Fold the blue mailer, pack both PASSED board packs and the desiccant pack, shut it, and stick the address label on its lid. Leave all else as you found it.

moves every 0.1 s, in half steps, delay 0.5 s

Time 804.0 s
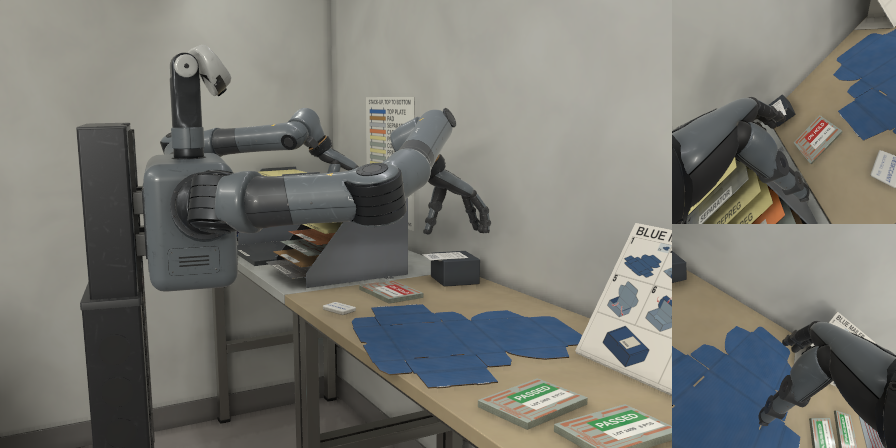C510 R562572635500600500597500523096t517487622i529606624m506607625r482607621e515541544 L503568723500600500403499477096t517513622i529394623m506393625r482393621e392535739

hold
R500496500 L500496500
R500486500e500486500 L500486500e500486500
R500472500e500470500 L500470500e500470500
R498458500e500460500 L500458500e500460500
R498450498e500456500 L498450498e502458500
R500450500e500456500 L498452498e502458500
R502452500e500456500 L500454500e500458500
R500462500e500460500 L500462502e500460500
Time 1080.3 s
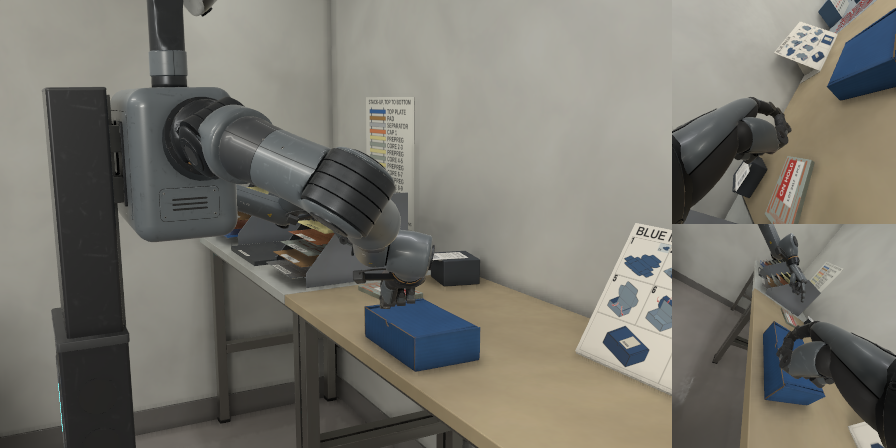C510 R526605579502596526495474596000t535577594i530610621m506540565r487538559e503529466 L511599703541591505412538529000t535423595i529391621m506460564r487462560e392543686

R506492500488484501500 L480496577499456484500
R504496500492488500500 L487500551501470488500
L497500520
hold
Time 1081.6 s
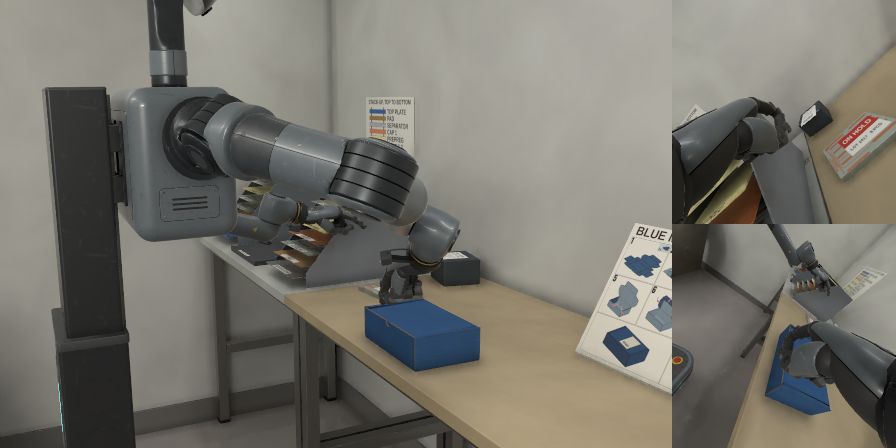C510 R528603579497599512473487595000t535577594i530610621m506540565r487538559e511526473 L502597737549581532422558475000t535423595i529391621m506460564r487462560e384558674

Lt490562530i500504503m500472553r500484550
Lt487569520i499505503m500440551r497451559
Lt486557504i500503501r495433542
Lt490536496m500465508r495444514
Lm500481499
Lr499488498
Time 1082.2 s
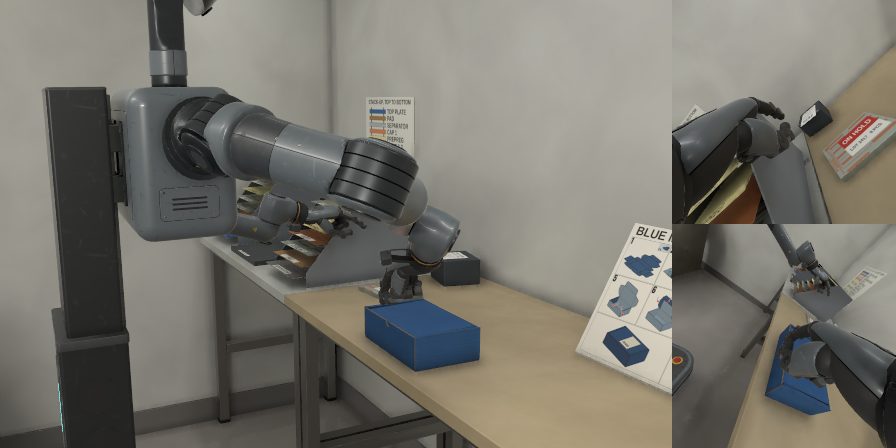C510 R528603579497599512473487595000t535577594i530610621m506540565r487538559e511526473 L503597736549581532422558475000t534433606i529390621m506462574r487464564e384558674

hold
Lr500498499
B501500500
B509500495
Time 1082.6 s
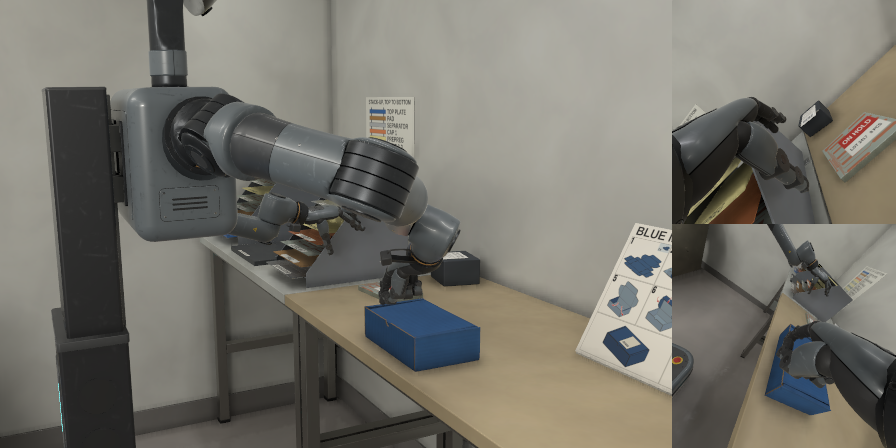C510 R528603579497599512473487595000t535577594i530610621m506540565r487538559e511526473 L503597736549581532422558475092t518508623i529397625m506402626r483400623e384558674

B523500488
B539499480
B549499475
L514506501 B554499473
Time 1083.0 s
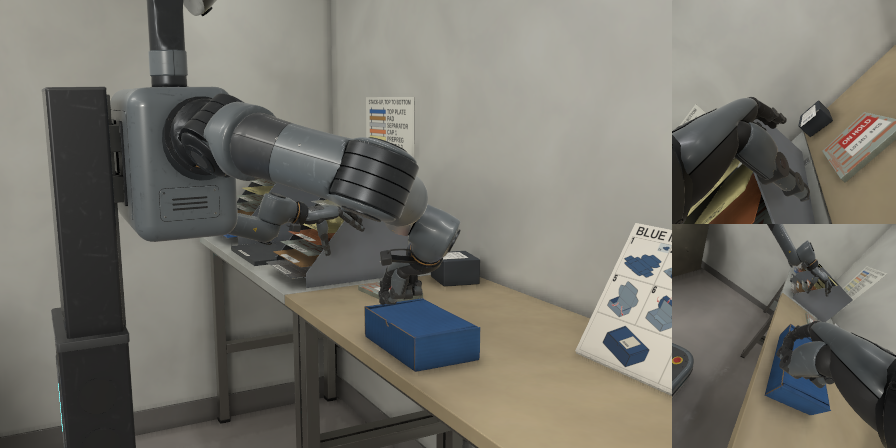C510 R528603579497599512473487595000t535577594i530610621m506540565r487538559e511526473 L503597736549581532422558475096t517513622i529398625m506393624r482393621e384558674

B550499475
B541499479
B528500486
L488494499
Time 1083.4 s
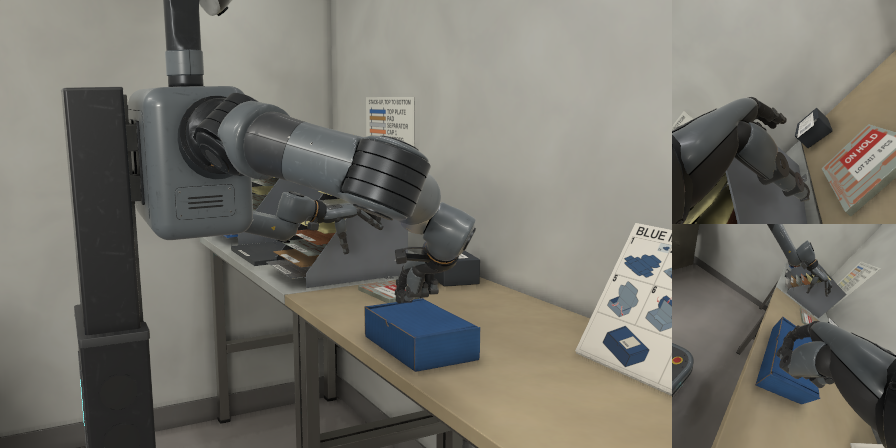C510 R539602578498599512477488597000t535577594i530610621m506540565r487538559e516526473 L520596737551580530421558479096t517513622i529398625m506393624r482393621e396558678

hold
hold
hold
hold
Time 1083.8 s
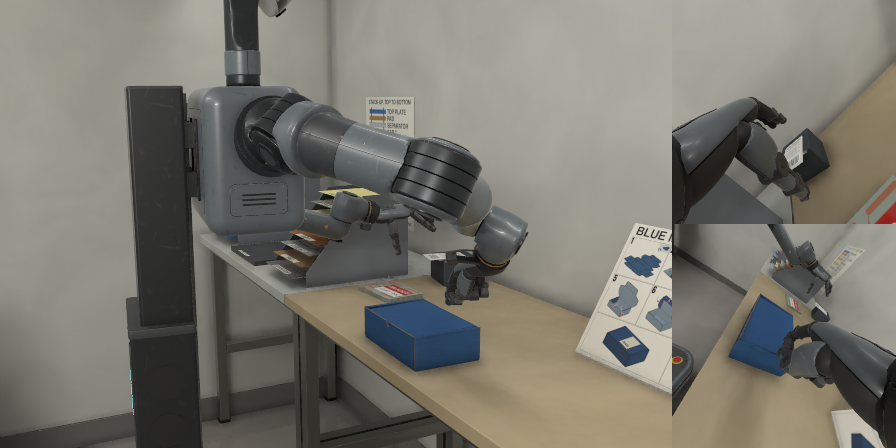C510 R560603577498599512484488598000t535577594i530610621m506540565r487538559e529526474 L554597736552581526419557484096t517513622i529398625m506393624r482393621e426558688

hold
hold
hold
hold
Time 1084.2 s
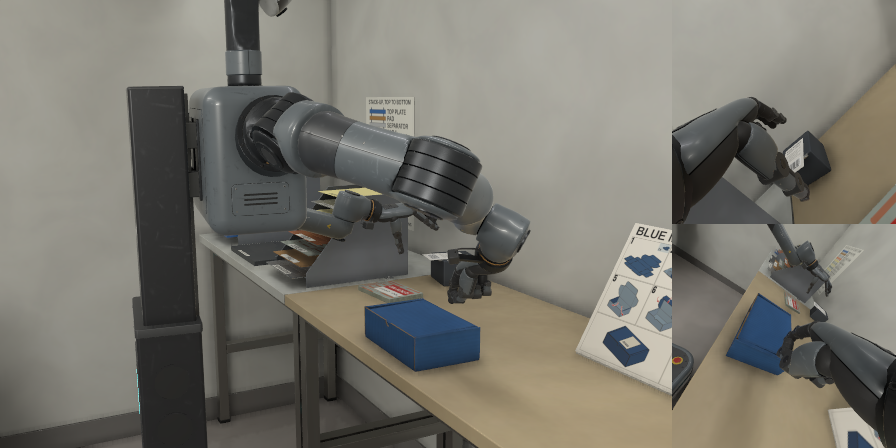C510 R560603577498599512484487598000t535577594i530610621m506540565r487538559e531526474 L554597737553581526420558484096t517513622i529398625m506393624r482393621e429558688

hold
hold
hold
hold
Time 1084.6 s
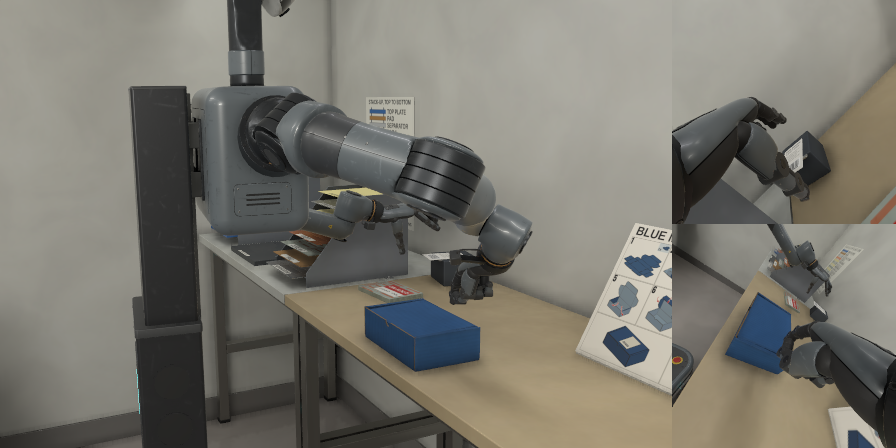C510 R561603577498599512485487598000t535577594i530610621m506540565r487538559e531526474 L554597736553581526420557484096t517513622i529398625m506393624r482393621e429558688

hold
hold
L515520527t499491502i500501500m500504500r500504500
L527540551t499485502i499507500m500509500r501509500
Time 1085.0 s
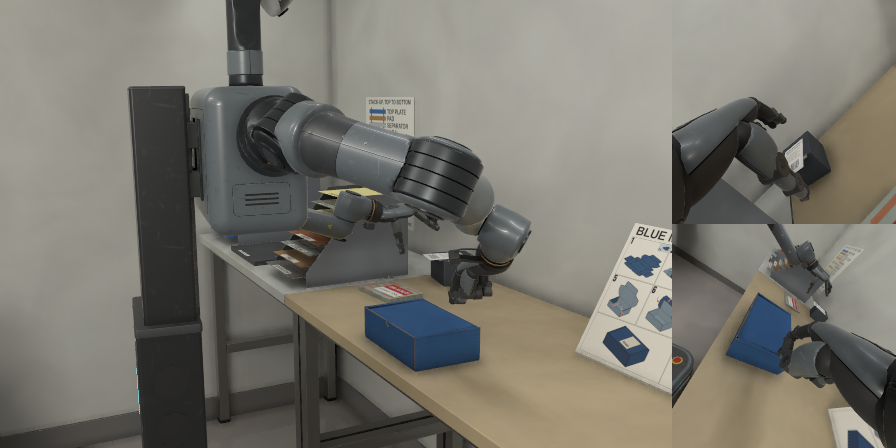C510 R561603577498599512485487598000t535577594i530610621m506540565r487538559e531526474 L554597736553581526420558484096t517513622i529398625m506393624r482393621e429558688

L533548560t500483501i499510499m500512500r501512500
L531546556t500488500m500512500r501512500
L518528531t500490500i499507499m500512500r501512500
Lt500488500i499510500m500512500r501512500
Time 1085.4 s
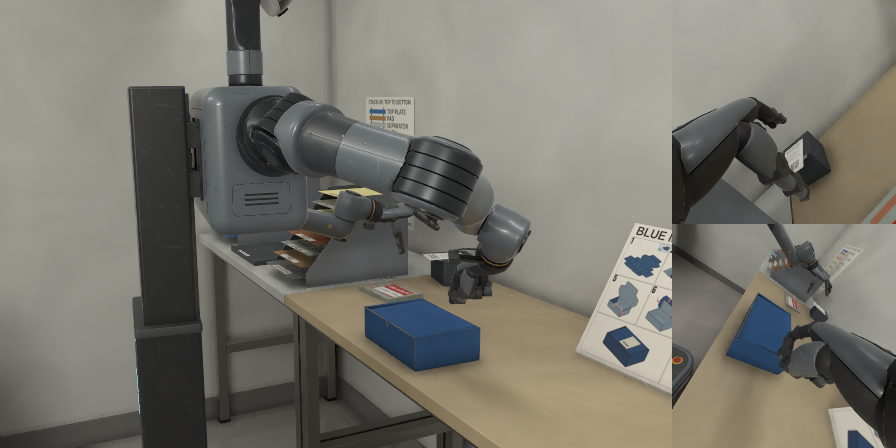C510 R560603577498599512485487598000t535577594i530610621m506540565r487538559e531526474 L554597737553581526420558485096t517512622i529398625m506393624r482393621e429558688

L498498500t500485500i499513500m500512500r501512500
Lt500488500i499512500m500512500r501512500
Lt500491500i499512500m500512500r501512500
Lt500499500i500505500m500510500r501507500
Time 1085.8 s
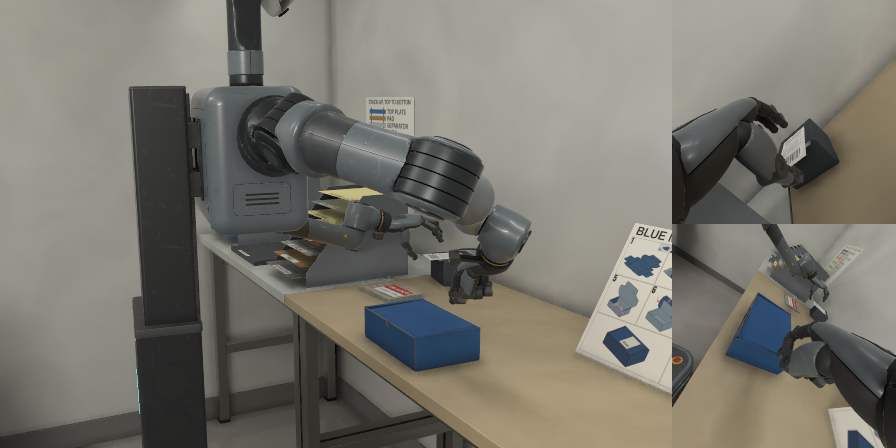C510 R561603577498599512485488598000t535577594i530610621m506540565r487538559e531526474 L561607749553581526420558484069t517494624i528409624m506407624r483407621e445565685

Lt500498500i500505500m500505500r500505500
Li500501500m500500499r500503500
Lt501490498i499506499m500501499
L502506504t500499499i500501500m500501500
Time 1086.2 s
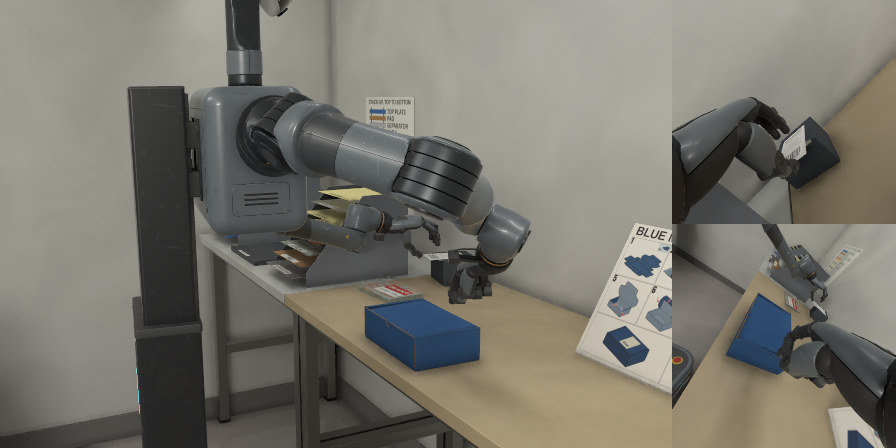C510 R560603577499599512485487598000t535577594i530610621m506540565r487538559e531526474 L561607750553581526420558485043t517481624i526422625m506420625r484420621e447566685

L509526514t500492498i500505499m500503500
L517538521t499504501i500499501m500501501
L521536519t500496500i500502500
L521524515t500504501i500498500
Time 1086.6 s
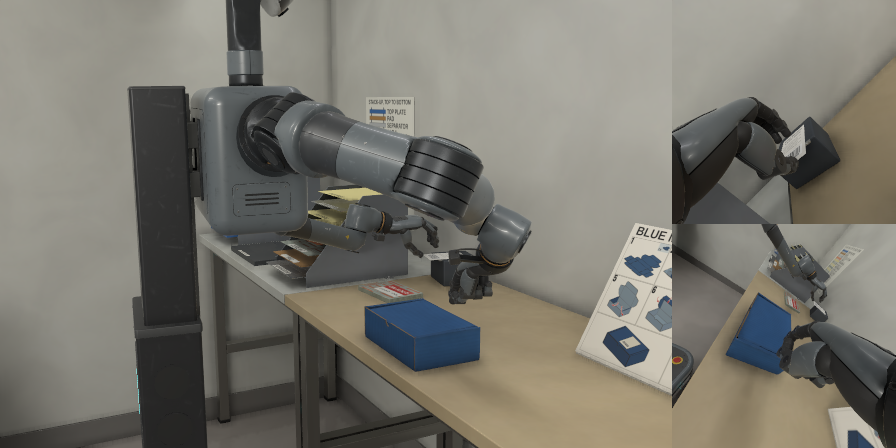C510 R561603577498599512485487598000t535577594i530610621m506540565r487538559e531526474 L561607750553581526420558484032t517478624i526429625m506429624r485429621e447566685

L520508509i500499500
L516500503
Lt500502500
hold
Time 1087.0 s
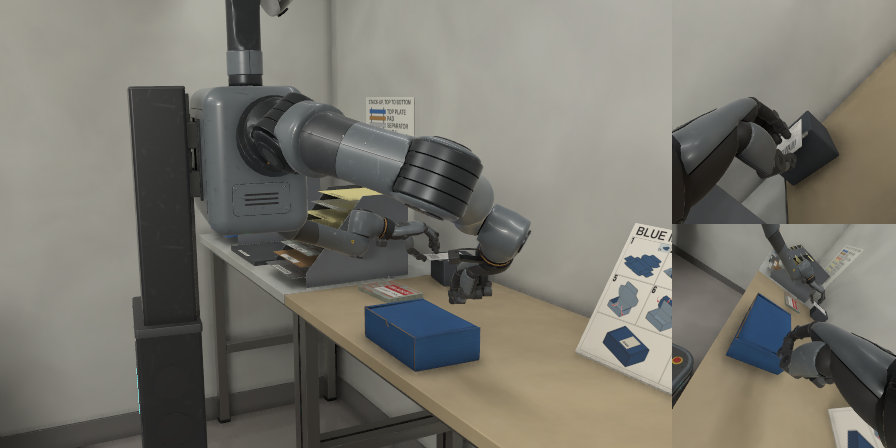C510 R560603577498599512484487598000t535577594i530610621m506540565r487538559e531526474 L564613753553581526420558484025t517473623i525432625m506430624r485430621e453568683

L500500502
hold
hold
hold
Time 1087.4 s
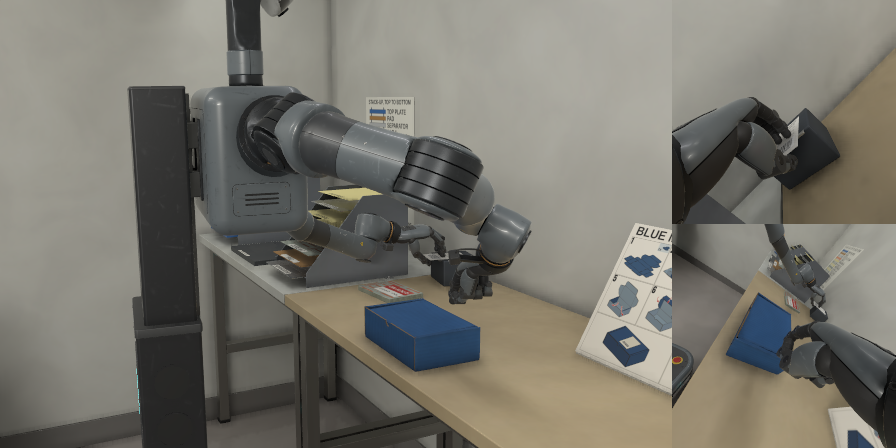C510 R560603577498599512485487598000t535577594i530610621m506540565r487538559e531526474 L568615754553581526420558485028t517475623i526431625m506430625r485430621e462567682

hold
L498500500
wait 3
L500496500t500496500i500504500m500505500r500504500
Li500505500r500505500
